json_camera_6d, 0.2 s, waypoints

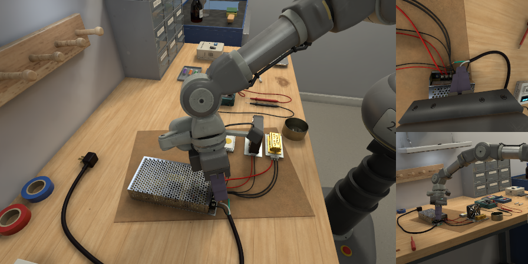R 49 135 468, 20 90 39, 7 39 -92, 0. Camera 1360, -1 -73 -69
{"arm": {"position": [0.049, 0.135, 0.468], "rotation": [0.977, -0.215, -0.013, 0.072, 0.386, -0.920], "gripper": 0.000}}

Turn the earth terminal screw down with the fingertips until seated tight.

{"arm": {"position": [0.049, 0.141, 0.471], "rotation": [0.986, -0.084, -0.146, -0.103, 0.386, -0.917], "gripper": 0.000}}
